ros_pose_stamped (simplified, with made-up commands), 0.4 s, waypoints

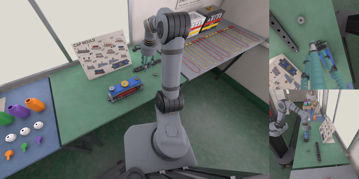R 572 -3 160, -1 0 -100, -79 -61 0, 48. Base. Head -8 57. Camera 9 159 743, 54 -7 -84, -13 -99 0
pose: {position: {x: 0.5721, y: -0.0033, z: 0.1595}, orientation: {x: 0.897, y: -0.443, z: -0.005, w: 0.000}}
gripper: {position: 0.0483}
base: {forward: 0.0000, left: 0.0000, turn_left: 0.000}
head: {pan: -0.133, tilt: 0.992}

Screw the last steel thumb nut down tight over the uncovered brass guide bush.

pose: {position: {x: 0.6118, y: -0.0820, z: 0.1412}, orientation: {x: 0.962, y: -0.272, z: -0.003, w: 0.000}}
